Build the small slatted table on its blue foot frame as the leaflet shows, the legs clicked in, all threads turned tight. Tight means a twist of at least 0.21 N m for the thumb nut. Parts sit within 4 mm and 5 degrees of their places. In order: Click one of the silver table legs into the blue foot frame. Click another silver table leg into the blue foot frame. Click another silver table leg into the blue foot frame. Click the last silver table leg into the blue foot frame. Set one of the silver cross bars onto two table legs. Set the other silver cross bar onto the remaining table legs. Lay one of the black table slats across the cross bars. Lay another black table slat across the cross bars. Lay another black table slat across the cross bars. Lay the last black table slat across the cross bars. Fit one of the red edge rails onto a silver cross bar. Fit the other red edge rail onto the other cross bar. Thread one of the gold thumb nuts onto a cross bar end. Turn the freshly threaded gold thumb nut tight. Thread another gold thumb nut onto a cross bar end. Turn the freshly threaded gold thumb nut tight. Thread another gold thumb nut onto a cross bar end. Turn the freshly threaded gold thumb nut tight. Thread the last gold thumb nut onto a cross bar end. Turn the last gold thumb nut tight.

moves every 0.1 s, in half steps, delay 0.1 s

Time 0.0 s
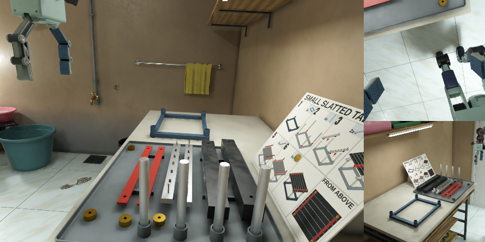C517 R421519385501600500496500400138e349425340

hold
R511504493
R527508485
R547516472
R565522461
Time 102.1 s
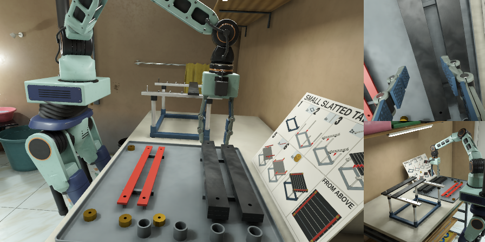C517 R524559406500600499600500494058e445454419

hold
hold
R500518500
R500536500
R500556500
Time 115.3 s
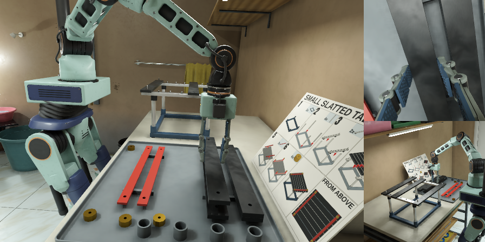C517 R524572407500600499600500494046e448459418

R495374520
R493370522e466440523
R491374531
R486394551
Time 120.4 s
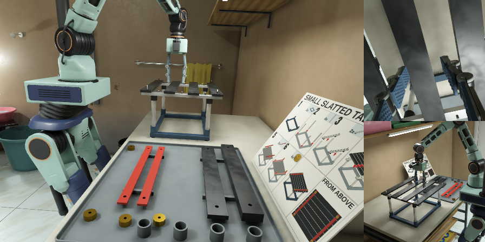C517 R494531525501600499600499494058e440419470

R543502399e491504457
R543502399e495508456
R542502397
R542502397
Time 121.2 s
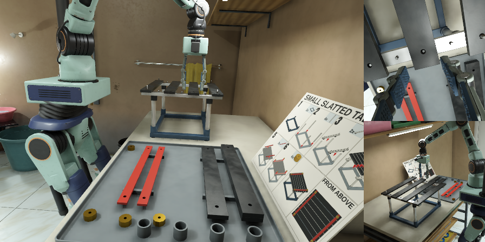C517 R513533477501600499600499494058e440425449

R541524401
R540530404
R540536406e523546451
R539542406e523550451
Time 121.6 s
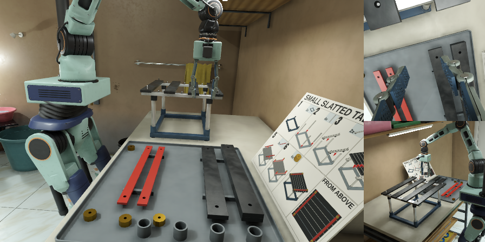C517 R522538456500600499600500494058e444434439

R539544406
R539544406500500498500
R539544408
R539544406
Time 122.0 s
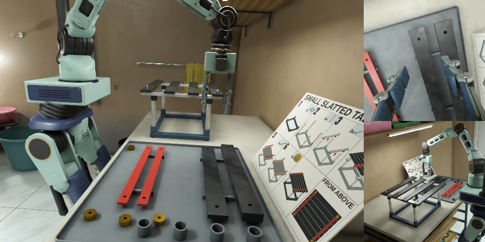C517 R530548435500600500600500494058e450446430

R541544407
R540542410
R535540417
R530534431
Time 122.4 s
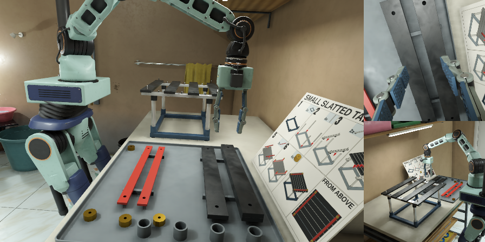C517 R537556417500600500600500494058e455458426

R523522451
R516514471
R509506485
R504502493
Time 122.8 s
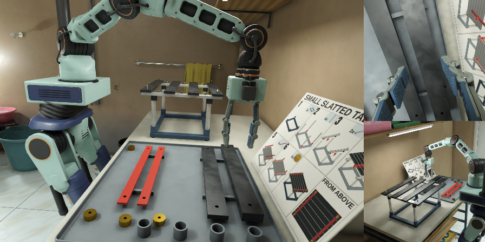C517 R542562405500600500600500494058e460469425

R501500498
hold
R500500500
hold
R500504500
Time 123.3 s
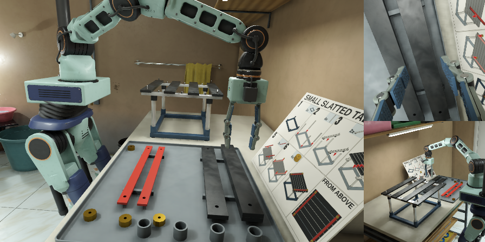C517 R543562405501600499600499494058e460469425

R500518500
R500536500
R500554500500500502500
R500564500
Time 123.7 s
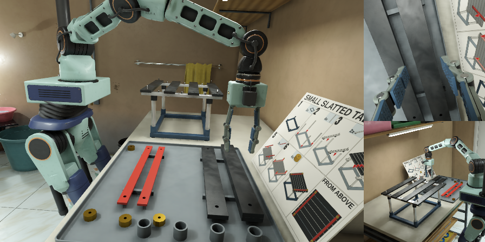C517 R543567405501600499600499494058e461473424

R500560500
R500544500
R500528500e499518494
R500520500
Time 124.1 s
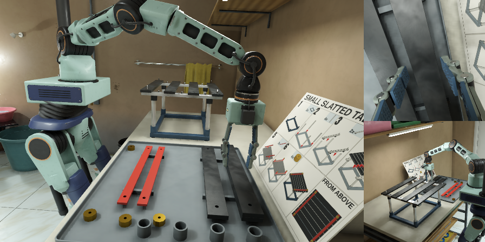C517 R543579405500600500600500494058e463479424

R500510500
hold
hold
hold
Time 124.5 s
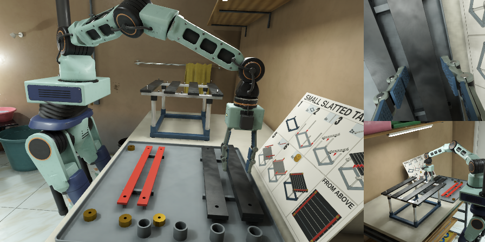C517 R543581405500600499600500494058e463480424

R500500500500500500477
hold
hold
hold
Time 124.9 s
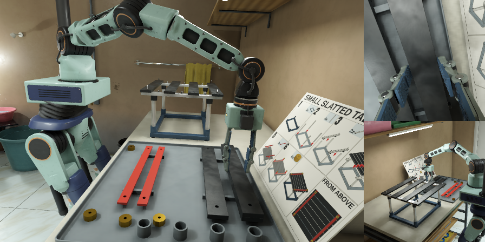C517 R543580405500600499600500494047e463480424

hold
hold
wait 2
R500480500
R500454502
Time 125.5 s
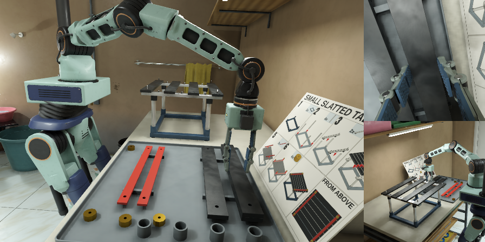C517 R543579405500600500600500494046e463479424

R499426511
R498408523
R497396530
R497392530
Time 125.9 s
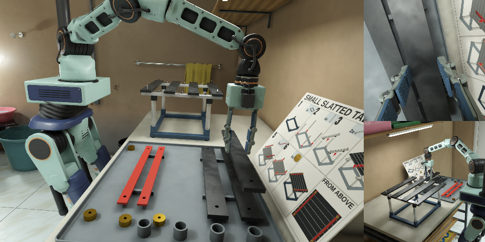C517 R542561409500600499600500494046e460466425

R497392532
R496394532e483450516
R495396538e484452518
R495402547e485452524
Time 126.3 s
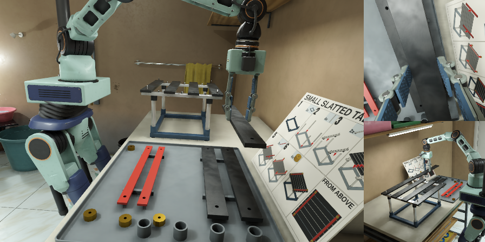C517 R541540415500600499600500494046e457456428

R493428570
R488460594
R487482606
R486492611
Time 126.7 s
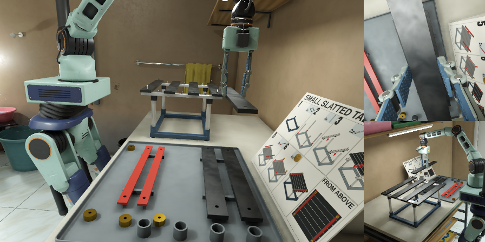C517 R539527435500600499600500494046e453443437

R487498613502500500500
R486498611e497476532
R486498611e502482533
R486500611e505484536
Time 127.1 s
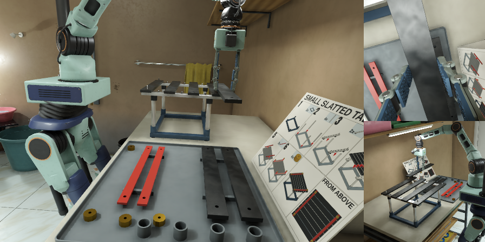C517 R537527456501600499600499494046e452438442

R487500613e508486539
R487498613e510488541
R486498611
R486498611
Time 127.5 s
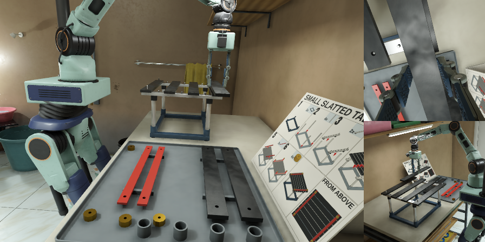C517 R534527483501600499600499494046e454434453

R485500613
R486500611
R486500611
R488500608
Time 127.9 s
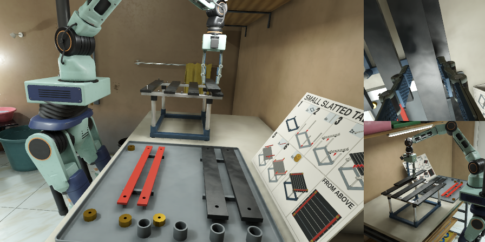C517 R531527508501600499600499494046e458434465

R487502606e522512546
R487506598
R490514575
R494520551
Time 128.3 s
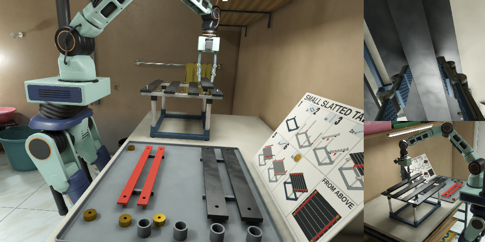C517 R528528527501600500600499494046e462436473

R498518523
R499510506
R500504498
hold
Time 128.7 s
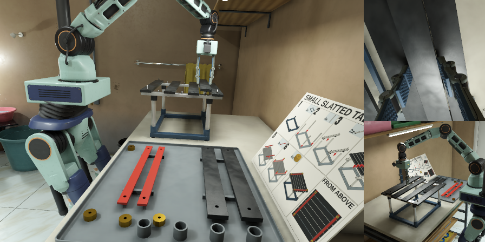C517 R528531532501600500600499494046e464438476

hold
hold
R500504500
R500510500
R500514500
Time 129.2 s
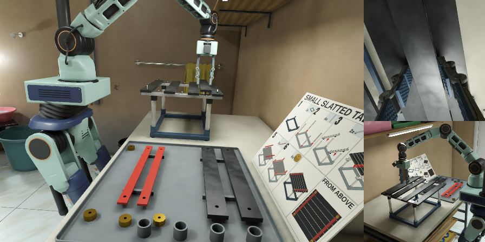C517 R528532531501600500600499494046e464438476

R500512500
R500508500
hold
hold
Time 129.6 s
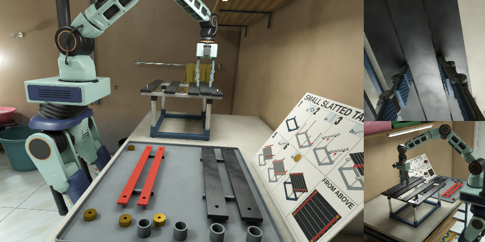C517 R528534531501600500600499494046e464439477

R500500500500500500512
hold
hold
hold
hold
